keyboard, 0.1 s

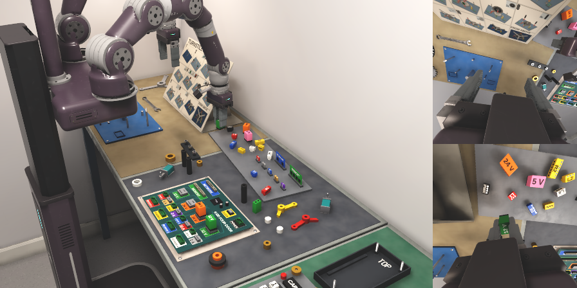R -8 761 1560, 0 100 1, 62 1 -79, 20. L -194 558 1690, 0 100 0, 51 0 -86, 94. Base. Camera 846, -1 48 88, 100 3 0

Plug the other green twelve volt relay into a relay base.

R> a10 r7 s27 e8 x20
